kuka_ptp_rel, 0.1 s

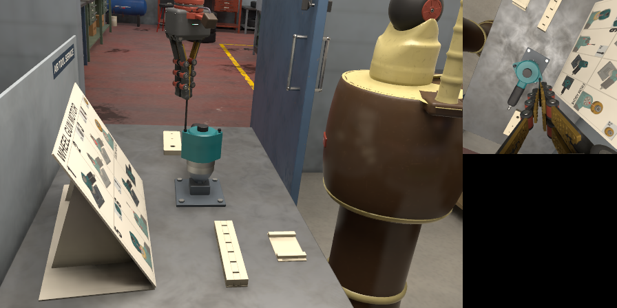R joints -23 17 29 89 0 44 67, 566 232 268, 1 0 -100, 68 73 0, 3. Torso joints 409. Base. Camera 364 1201 527, 8 -92 -39, -99 -12 8

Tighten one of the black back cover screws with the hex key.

PTP_REL {A1 0.00, A2 0.01, A3 0.00, A4 -0.03, A5 0.15, A6 0.05, A7 3.98}
GRIP(0.0)
